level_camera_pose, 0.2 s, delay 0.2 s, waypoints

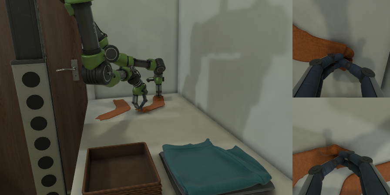R -48 437 1260, 0 100 0, -81 0 -58, 0, tips 0 -1 140, 12 3 143, -12 3 143. L 75 432 1509, 0 100 0, -5 0 100, 0, tips 0 2 139, 12 -3 143, -12 -4 144. Base. Camera 469, -1 28 96, 100 3 0
R488609565500600500419500442000t500500500i500500500m500500500 L519608627500600500495500600000t500500500i500500500m500500500 B500500500

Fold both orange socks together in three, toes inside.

R487599565500600499419500442000t500512493i500489495m500489495 L515597628500600500496500600000t500489494i500510495m500512494 B499500500
